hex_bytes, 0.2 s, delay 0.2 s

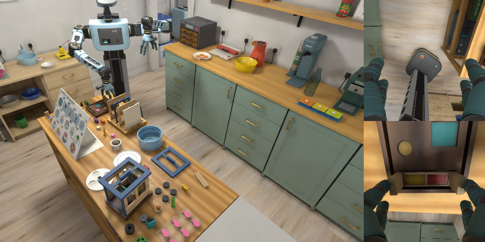R -537 1022 1518, 0 100 -3, -72 2 70, 100, tips 19 -54 130, 19 62 130, -19 66 131, -19 -66 131. L -234 721 1751, 0 100 0, -65 0 -76, 112, tips 19 66 131, 19 -66 131, -19 -66 131, -19 66 131. Base. Camera 1100, 2 63 77, 100 -4 0

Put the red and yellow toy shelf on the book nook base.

8148008028008008003C2800800800800800800800800800800800800800800800800800800000800800800800800800800800800800800800800800800
